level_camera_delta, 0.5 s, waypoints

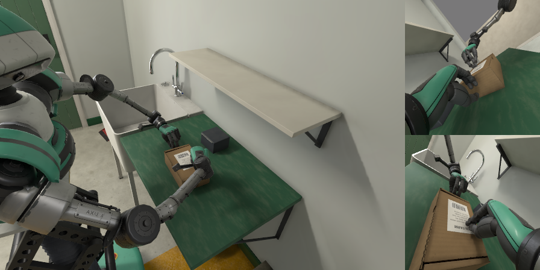R -6 720 774, -6 90 43, -12 -43 89, 0, tips 13 46 121, 24 47 124, 6 53 126, -10 42 60, -22 41 54. L -113 756 909, 44 75 -50, -48 67 57, 16, tips 15 -31 125, 24 -62 126, 6 -62 125, -10 -40 66, -21 -39 59. Base. Camera 807, 3 59 81, 100 -5 0

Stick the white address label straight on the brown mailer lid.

R464509562499500500501t503505499i499499499m500493497r500502496l500501498 L501501502500500500501t500500500i500500500m499500500r500500499l501500499 B500500500
